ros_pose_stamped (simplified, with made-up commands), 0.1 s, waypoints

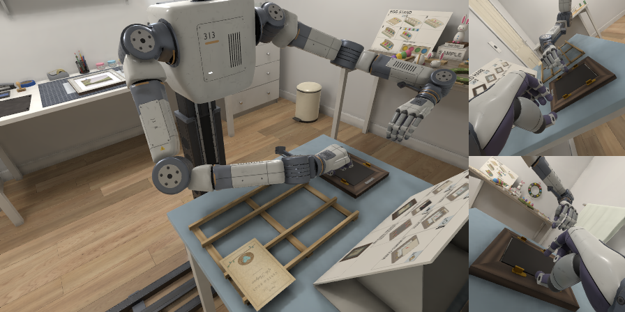R 443 184 45, 1 60 -80, 10 79 60, 19, tips 15 23 124, 15 70 125, 7 43 74, -10 40 66, -21 39 59. L 498 390 98, -1 -42 -91, 2 91 -42, 21, tips 15 -29 124, 21 -65 125, 4 -65 125, -13 -66 121, -28 -68 109. Base. Camera 813 -448 571, -69 45 -57, 59 80 -7
right_pose: {position: {x: 0.4433, y: 0.1840, z: 0.0450}, orientation: {x: -0.049, y: -0.947, z: -0.317, w: 0.010}}
right_gripper: {position: 0.0185}
right_thumb: {thumb_x: 0.0151, thumb_y: 0.0231, thumb_z: 0.1240}
right_index: {index_x: 0.0150, index_y: 0.0701, index_z: 0.1252}
right_middle: {middle_x: 0.0067, middle_y: 0.0430, middle_z: 0.0743}
right_ring: {ring_x: -0.0097, ring_y: 0.0404, ring_z: 0.0657}
right_little: {little_x: -0.0214, little_y: 0.0391, little_z: 0.0595}
left_pose: {position: {x: 0.4979, y: 0.3904, z: 0.0977}, orientation: {x: -0.012, y: -0.976, z: 0.218, w: 0.005}}
left_gripper: {position: 0.0212}
left_thumb: {thumb_x: 0.0150, thumb_y: -0.0291, thumb_z: 0.1239}
left_index: {index_x: 0.0214, index_y: -0.0651, index_z: 0.1252}
left_middle: {middle_x: 0.0038, middle_y: -0.0655, middle_z: 0.1251}
left_ring: {ring_x: -0.0127, ring_y: -0.0656, ring_z: 0.1211}
left_little: {little_x: -0.0278, little_y: -0.0679, little_z: 0.1091}
base: {forward: 0.0000, left: 0.0000, turn_left: 0.000}

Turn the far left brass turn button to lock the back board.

right_pose: {position: {x: 0.4441, y: 0.1734, z: 0.0535}, orientation: {x: -0.049, y: -0.947, z: -0.316, w: 0.011}}
right_gripper: {position: 0.0178}
right_thumb: {thumb_x: 0.0152, thumb_y: 0.0233, thumb_z: 0.1240}
right_index: {index_x: 0.0154, index_y: 0.0705, index_z: 0.1251}
right_middle: {middle_x: 0.0067, middle_y: 0.0431, middle_z: 0.0745}
right_ring: {ring_x: -0.0098, ring_y: 0.0406, ring_z: 0.0647}
right_little: {little_x: -0.0217, little_y: 0.0397, little_z: 0.0589}
left_pose: {position: {x: 0.4973, y: 0.3905, z: 0.0973}, orientation: {x: -0.012, y: -0.976, z: 0.217, w: 0.005}}
left_gripper: {position: 0.0226}
left_thumb: {thumb_x: 0.0149, thumb_y: -0.0285, thumb_z: 0.1241}
left_index: {index_x: 0.0210, index_y: -0.0654, index_z: 0.1251}
left_middle: {middle_x: 0.0039, middle_y: -0.0661, middle_z: 0.1251}
left_ring: {ring_x: -0.0127, ring_y: -0.0654, ring_z: 0.1211}
left_little: {little_x: -0.0277, little_y: -0.0677, little_z: 0.1091}
base: {forward: -0.0001, left: 0.0001, turn_left: 0.000}
